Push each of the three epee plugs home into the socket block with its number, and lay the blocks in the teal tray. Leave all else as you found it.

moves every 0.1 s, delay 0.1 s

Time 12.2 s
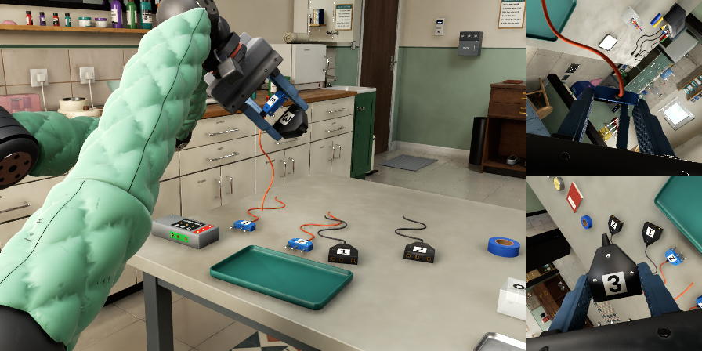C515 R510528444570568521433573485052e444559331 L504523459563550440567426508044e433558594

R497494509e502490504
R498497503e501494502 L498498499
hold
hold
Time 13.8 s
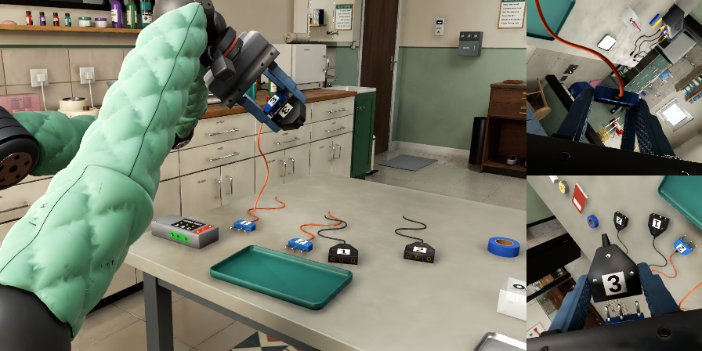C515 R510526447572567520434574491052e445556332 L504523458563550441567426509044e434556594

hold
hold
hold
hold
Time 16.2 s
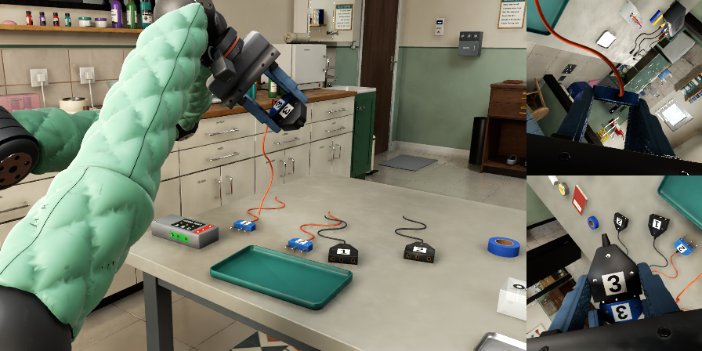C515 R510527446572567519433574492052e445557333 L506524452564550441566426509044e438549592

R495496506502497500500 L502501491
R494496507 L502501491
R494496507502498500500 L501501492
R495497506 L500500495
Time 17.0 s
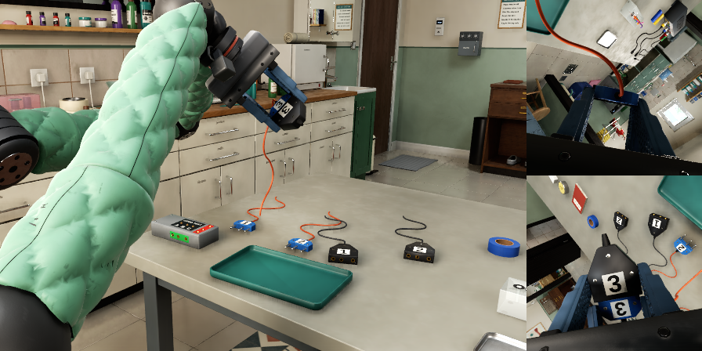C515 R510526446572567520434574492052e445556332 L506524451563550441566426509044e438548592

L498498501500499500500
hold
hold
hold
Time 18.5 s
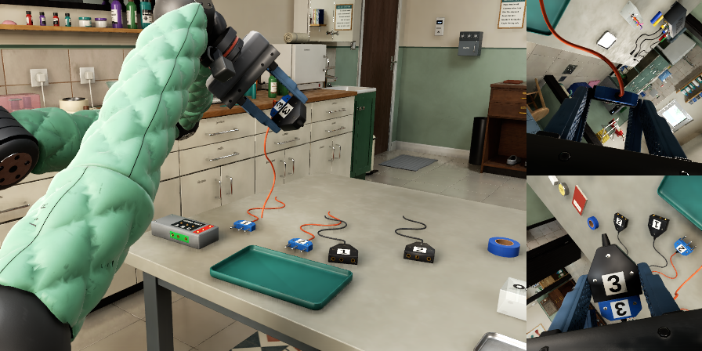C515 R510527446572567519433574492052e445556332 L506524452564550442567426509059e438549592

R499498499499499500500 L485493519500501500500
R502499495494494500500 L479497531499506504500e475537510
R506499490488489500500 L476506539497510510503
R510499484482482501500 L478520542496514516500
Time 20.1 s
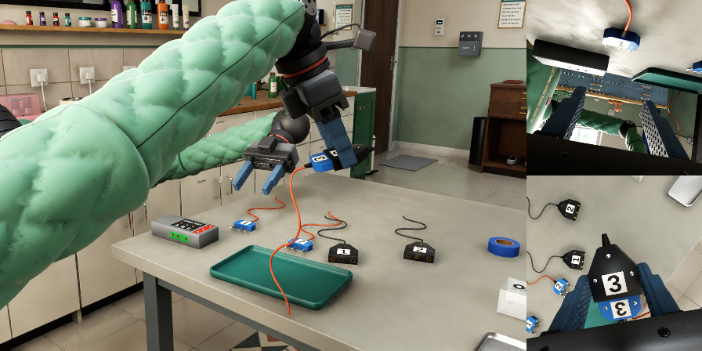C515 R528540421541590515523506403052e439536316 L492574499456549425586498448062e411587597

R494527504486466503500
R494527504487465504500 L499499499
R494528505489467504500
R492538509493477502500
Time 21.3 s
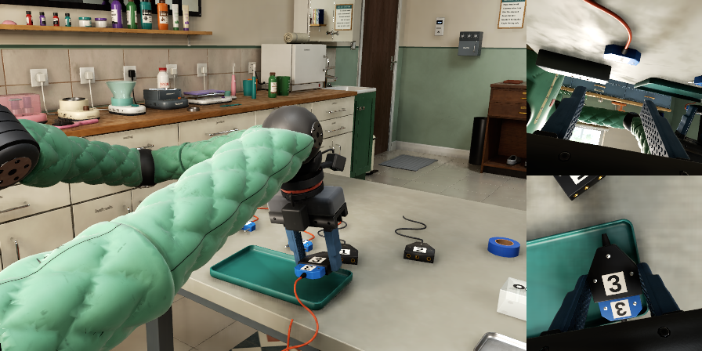C515 R522584431523597512583487445052e441554320 L492578500454549426585500447062e411586597

hold
hold
hold
R499498500
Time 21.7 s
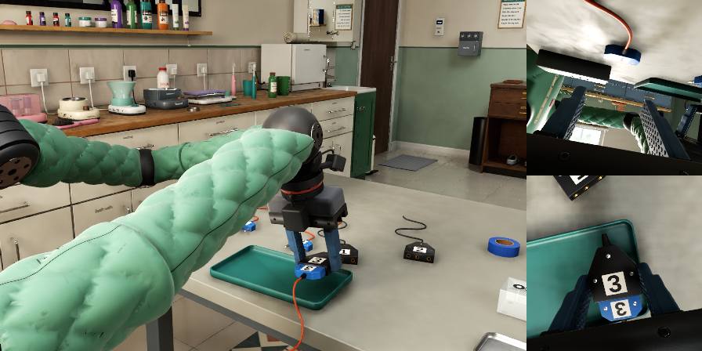C515 R522584431523597512583487445052e441554320 L492578500454549426585500447062e411586597

hold
hold
hold
hold
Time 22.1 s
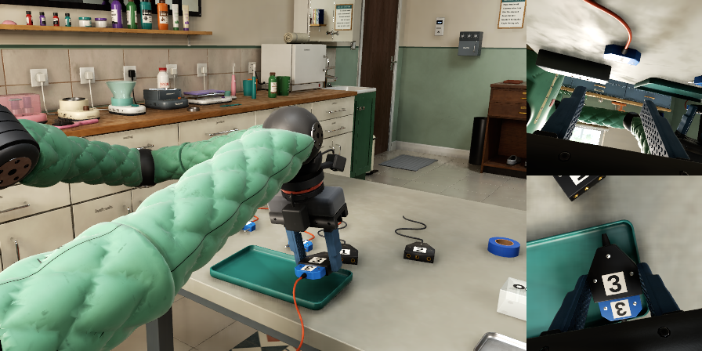C515 R522584431523597512583487445052e441554320 L492578500454549426585500447062e411586597

hold
hold
hold
hold
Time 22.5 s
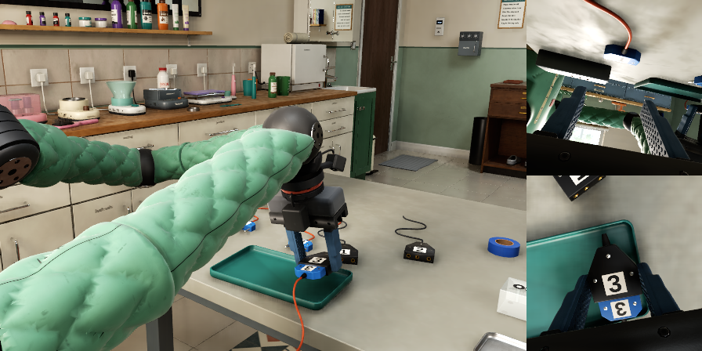C515 R522584431523597512583487445052e441554320 L492578500454549426585500447062e411586597

hold
hold
hold
hold
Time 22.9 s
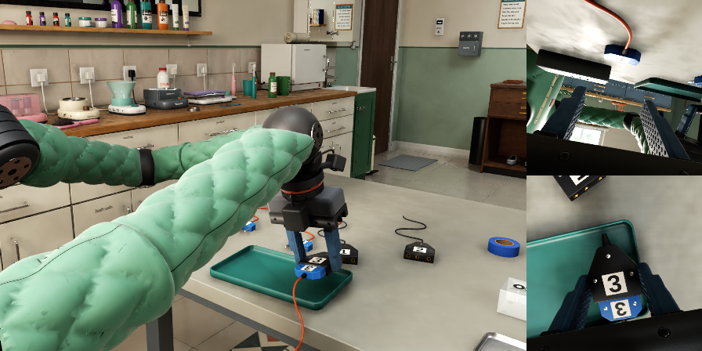C515 R522584431523597512583487445052e441554320 L492578500454549426585500447062e411586597

hold
hold
hold
hold
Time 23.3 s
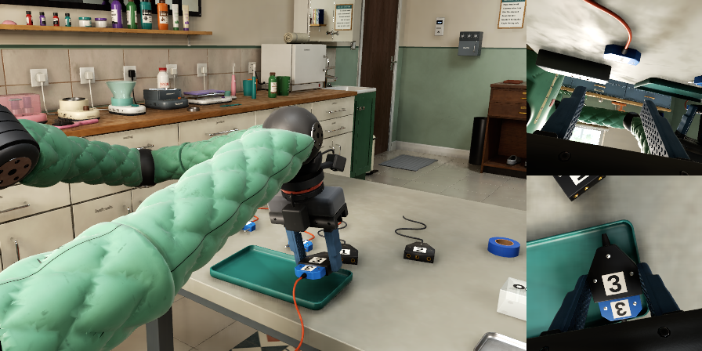C515 R522584431523597512583487445052e441554320 L492578500454549426585500447062e411586597

hold
hold
hold
hold
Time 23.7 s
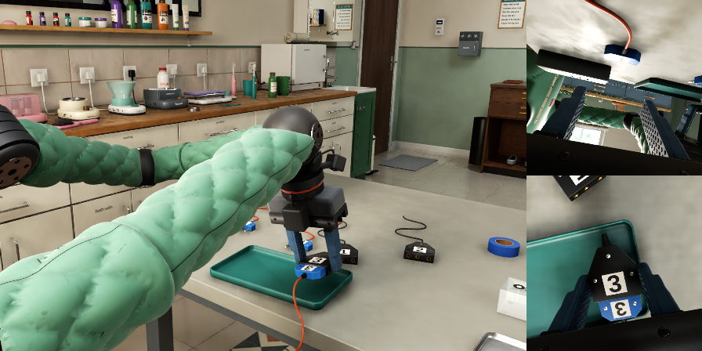C515 R522584431523597512583487445052e441554320 L492578500454549426585500447062e411586597

hold
hold
R499502499 L496505496
R499505499 L494513492
R499507500 L492519490
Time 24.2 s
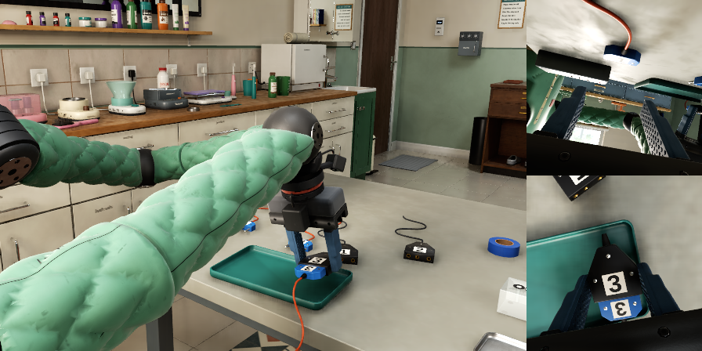C515 R522585431523597512583487445052e441554320 L492579499454549426585500447062e410586597

R498508500 L492521489
R498507500499499500500 L494520492
R499505499 L496515495
R499504500 L498509498
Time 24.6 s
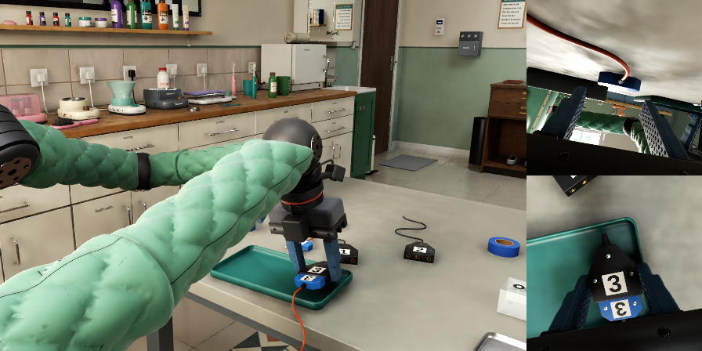C515 R522589431523597512583487446052e441556320 L490588495453549426585500447062e408589597

R498503500500500500510 L499504499500500500460
R498501499500500500505 L499500500500500500460
R499499499 L498499500500500500460
hold
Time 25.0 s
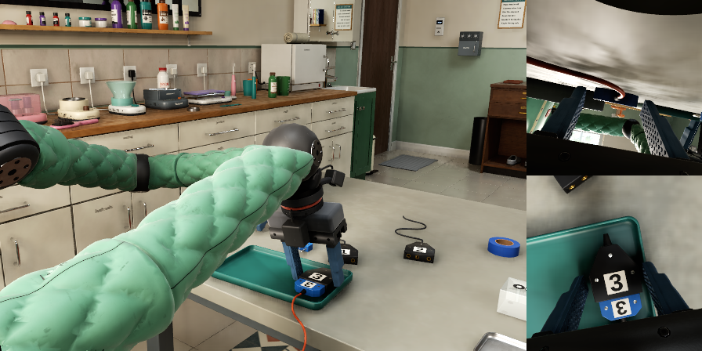C515 R522591431523597511583487446062e441557320 L489591495453548426585500447062e408590597

L499498500500500500460
L499498500500500500490
L499498499500500500490
L498498499500500500490
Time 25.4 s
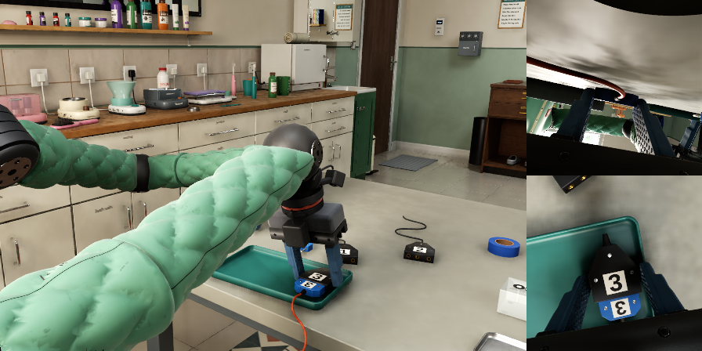C515 R522591431523597511583487446057e441557320 L489591495453548426585500447044e407590597

R498496500 L498496500
R499486501 L499487500
R501474503501499500500 L499475499500499499500e508490501
R504463511501495501500 L501462498502494495500
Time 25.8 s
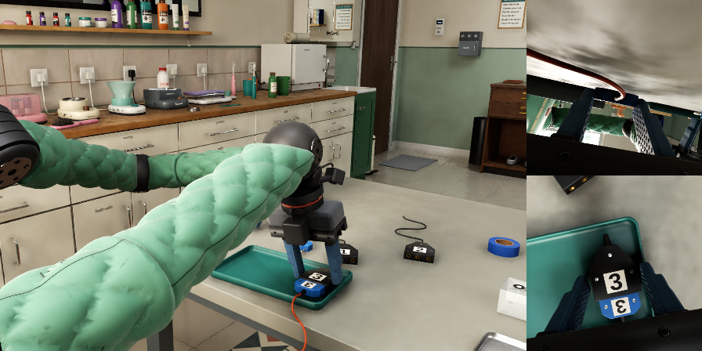C515 R522588431523597511583487446057e441555320 L489589495453548426585500447044e408589597

R509459520501490503512 L503454497504489491500
R515466533501485505500 L505448496505484488500
R520479543502483506500 L506445494506482487500
R521496545503483506500 L507443492506481486500
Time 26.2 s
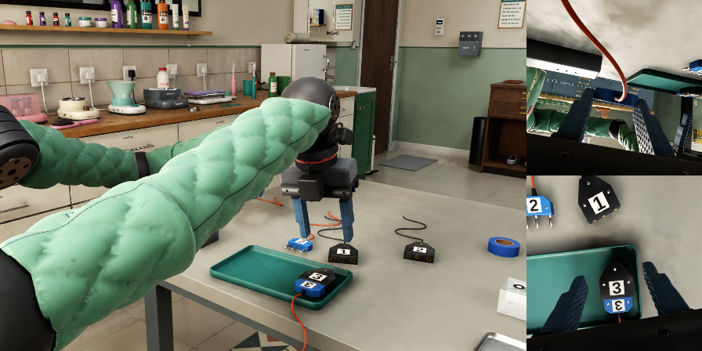C515 R526573440516597516590492458069e445547331 L491571494471557423591492460044e408589597

R519509538503485504500 L508442490505480486500e512485501
R513515525502490502500 L509442488505480485500e514480502
R506515513501495501500 L508444485505481486500e517476502
R502510505 L509445480505481486500
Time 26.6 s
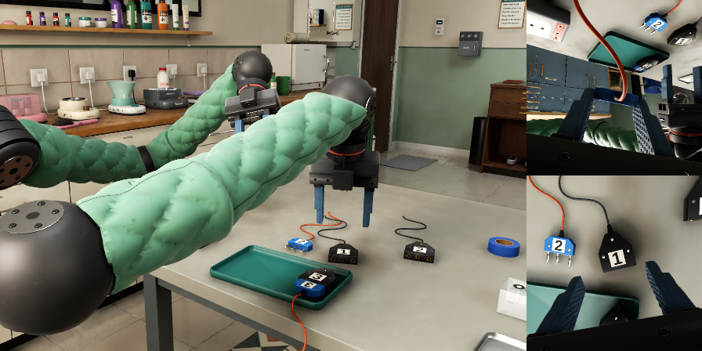C515 R535576456505598521598500478069e449547352 L495547490507566425596475487044e414582597

L510451477505482486500
L510460474504484487500
L509472474503487490500
R498498500 L507483478501491493500
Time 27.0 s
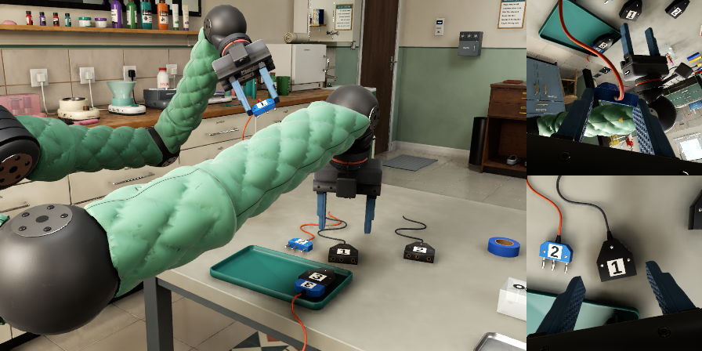C515 R536579458504597522598501480069e449548354 L500526481540567437589456509044e425568597

L503492483500496496500
L500497491
hold
L499498499500500500500
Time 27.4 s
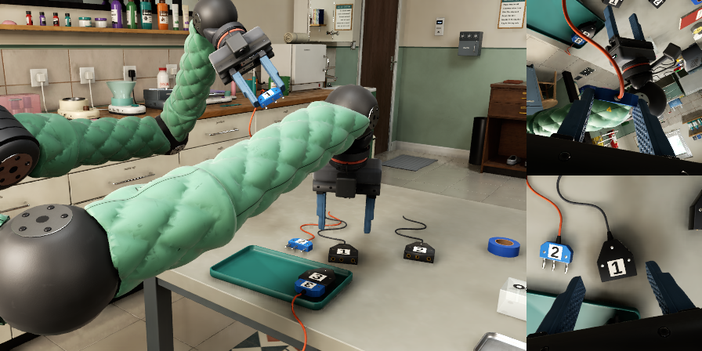C515 R536579458504598522598500480069e449548354 L502522473549564441585450516044e430560595

hold
hold
hold
hold
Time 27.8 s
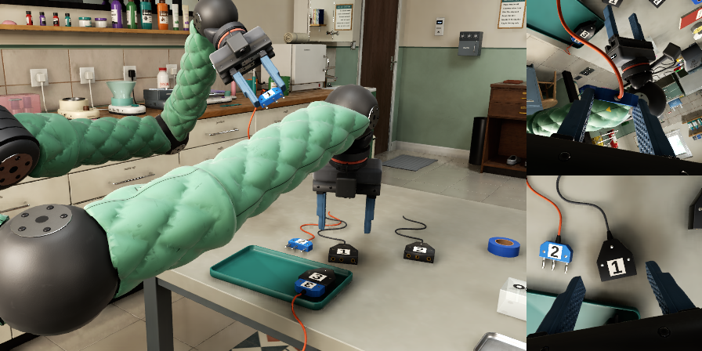C515 R536579457504598522598500480069e449548354 L502522473549564441585450516044e430560595

hold
hold
hold
hold
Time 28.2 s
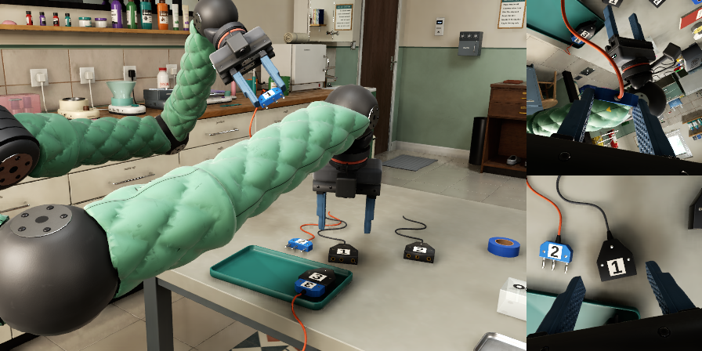C515 R536579458504598522598500480069e449548354 L502522473549564441585450516044e430560595

hold
hold
hold
hold
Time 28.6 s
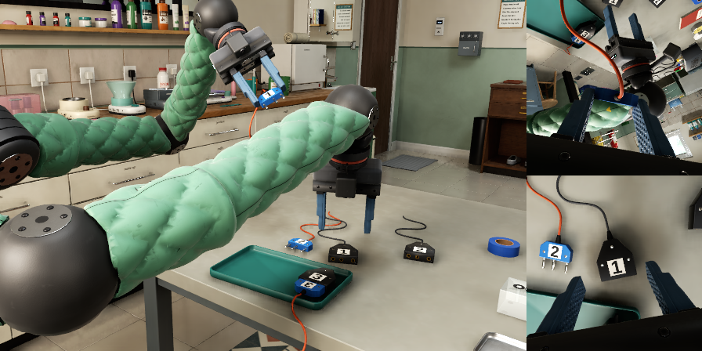C515 R536579458504598522598500480069e449548354 L502522473549564441585450516044e430560595

hold
hold
hold
hold
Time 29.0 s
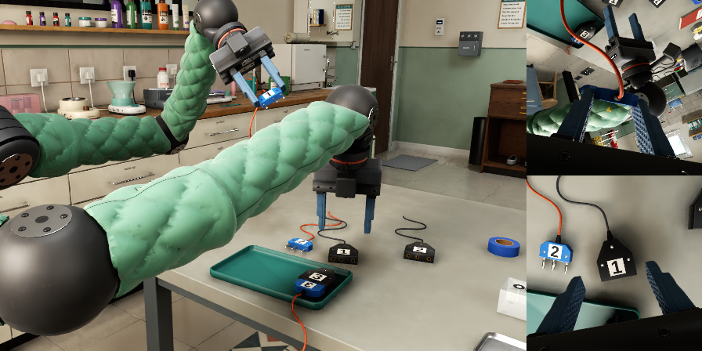C515 R536579458504598522598500480069e449548354 L502522473549564441585450516044e430560595

hold
hold
hold
hold
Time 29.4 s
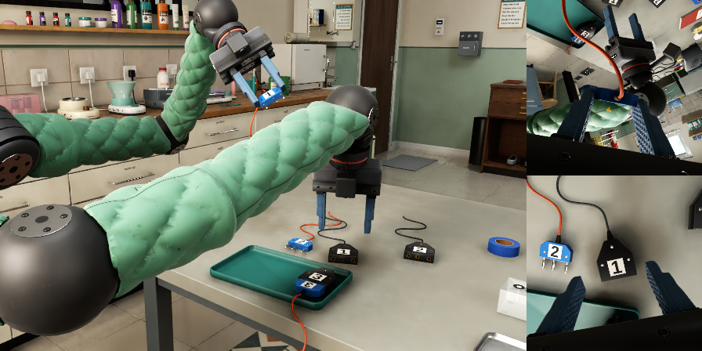C515 R536579458504598522598500480069e449548354 L502522473549564441585450516044e430560595

hold
hold
hold
hold
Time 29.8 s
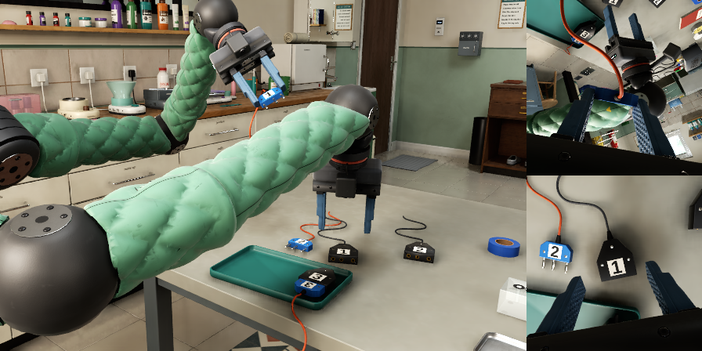C515 R536579458504598522598500480069e449548354 L502522473549564441585450516044e430560595

R499506501
R499514503
R500520503e500516511
R500521502e500518511
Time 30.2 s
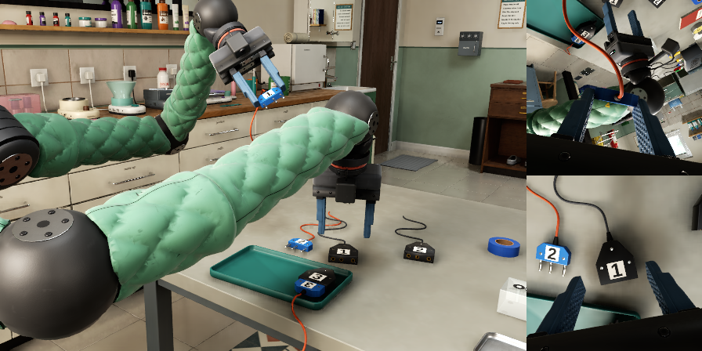C515 R536582458504597522598500480069e449550354 L502522473549564441585450516044e430560595

R499519502
R499513501
R498508500
R498504500501500499460
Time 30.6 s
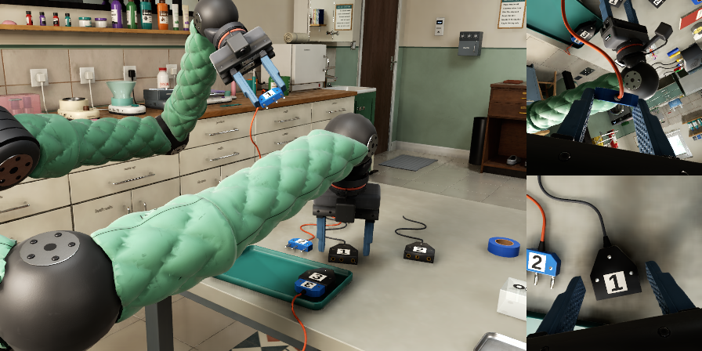C515 R536591459504598522598500480069e449556355 L502522473549564441585450516044e430560595

R499501500500500499460
R499499499500500500460
R498497500500500500460
R498498499500500500490
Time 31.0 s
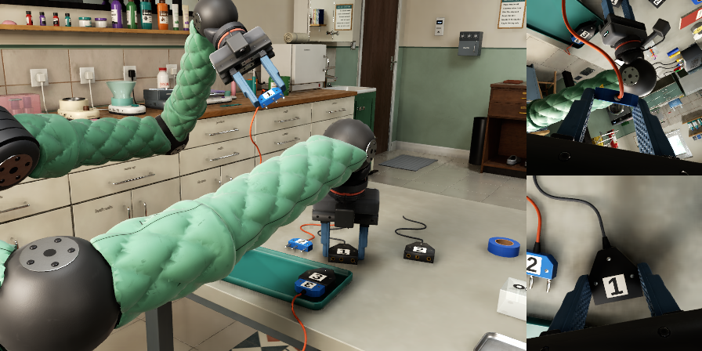C515 R536592459505597522598500480052e449556355 L502522473549564441585450516044e430560595

R499498499500500500490
R499498499500500500490
hold
R498496500
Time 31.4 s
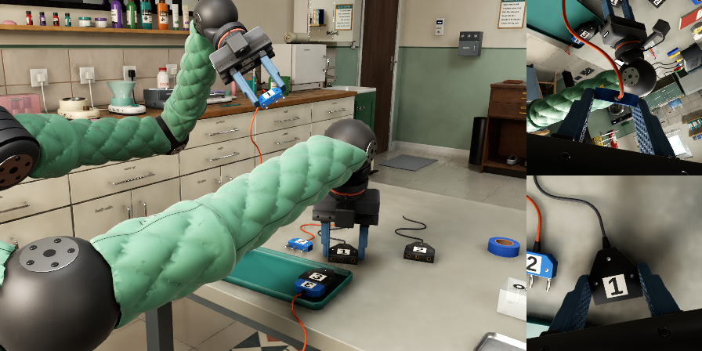C515 R536592459504597522598500480052e449556355 L502522473549564441585450516044e430560595

R498486500
R497475499500502500500
R496468497501512501500
R495467496502523501500
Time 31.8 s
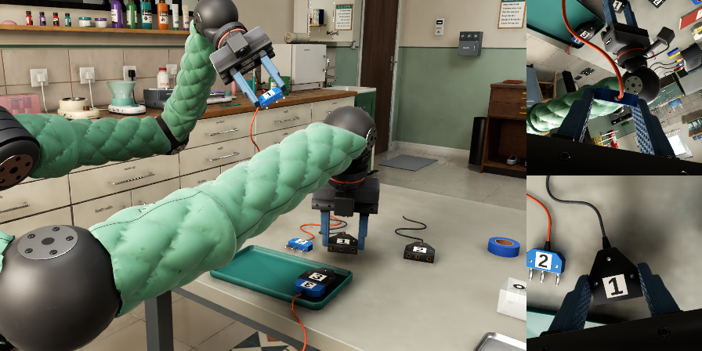C515 R536586459505597522597500477052e449554354 L502522473549564441585450516044e430560595

R493466495503532502500
R491467495504536502500
R490466495505537502500e500491494
R489467494505537502500e500494495
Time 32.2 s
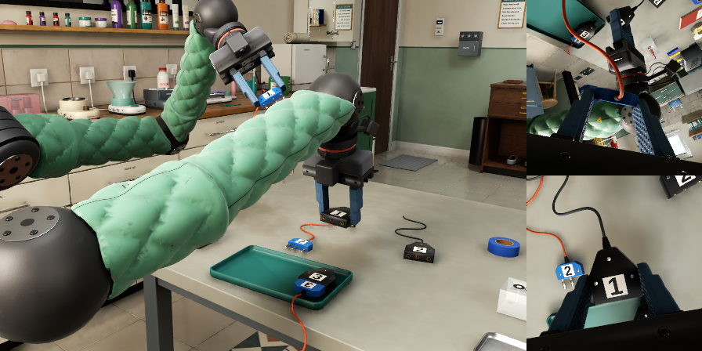C515 R533572457513597522575505434052e448547349 L502522473549564441585450516044e430560595

R488468494506537503500
R487469493507536503500
R486471492508535502500
R485470493509536502500
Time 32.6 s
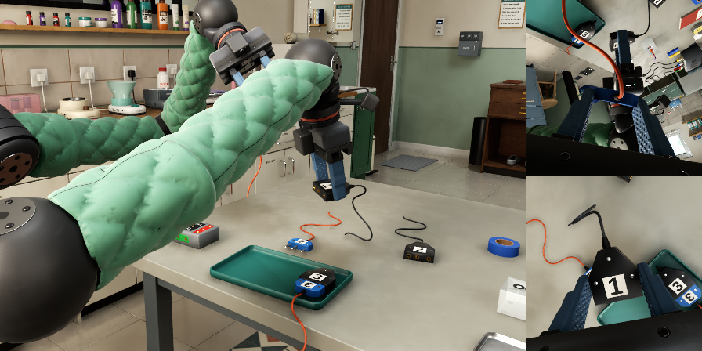C515 R528559454522595522529515405052e447543343 L502522473549564441585450516044e430560595

R483470493510536502500
R483471494510535502500
R481470494511536503500
R481472494512535503500e500499499 L498498499
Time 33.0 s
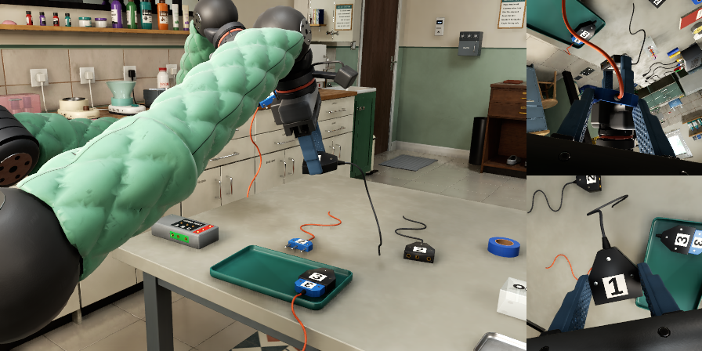C515 R521546452532592522475530408052e446539337 L502522473549564441585450516044e430560595

R480472496513534502500e500501499 L495498494
R479473498513534502500 L492498490
R478473500514534502500 L492498489
R479477504514532502500e498483498 L494499491
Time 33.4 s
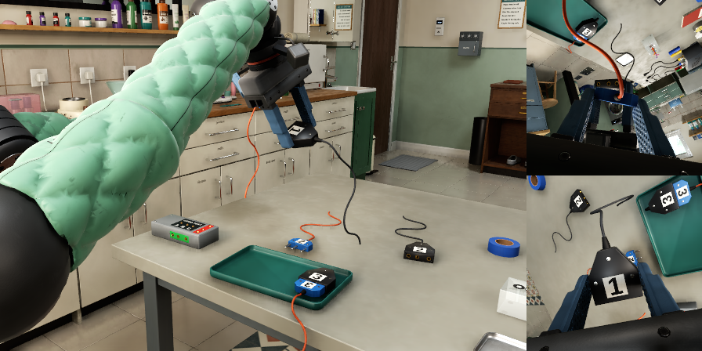C515 R513534450540589521433544440052e445538334 L501522470549564441585450516044e431559595

R482481508513528502500e498479500
R485484511512524501500
R489491514508515501500
R493495513503507501500
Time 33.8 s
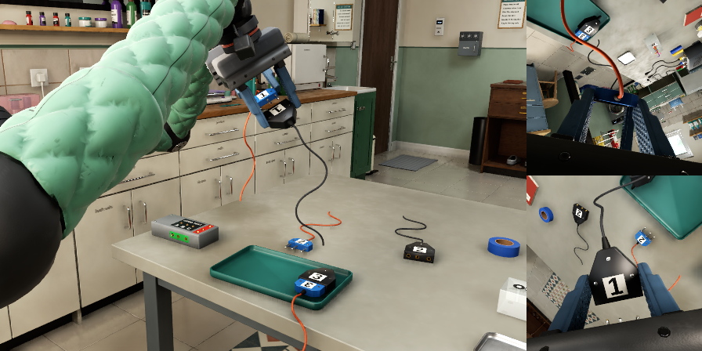C515 R506527454546586520416550480052e444531333 L500522469549564441585450516044e432558595

R496497507501502500500
hold
hold
L498498499
